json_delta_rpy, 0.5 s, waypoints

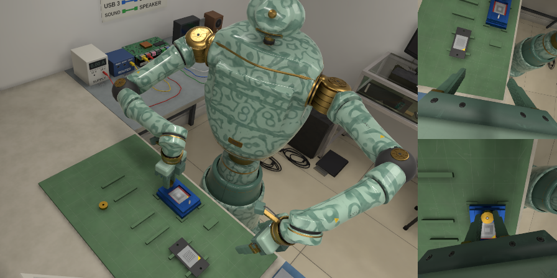R 426 -110 60, -1 -1 -100, -100 2 1, 25. L 514 221 142, -12 -48 -87, -97 24 1, 93. Base. Camera 1040 258 935, -68 -28 -68, -49 86 13

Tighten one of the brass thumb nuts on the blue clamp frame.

{"right": {"position": {"x": -0.2, "y": -0.5, "z": -0.5}, "rotation": {"roll": -0.2, "pitch": -0.7, "yaw": -63.8}, "grip": 0.00}, "left": {"position": {"x": -0.1, "y": -0.2, "z": 0.0}}, "base": {"forward": -0.1, "left": -0.1, "turn_left": 0.0}}
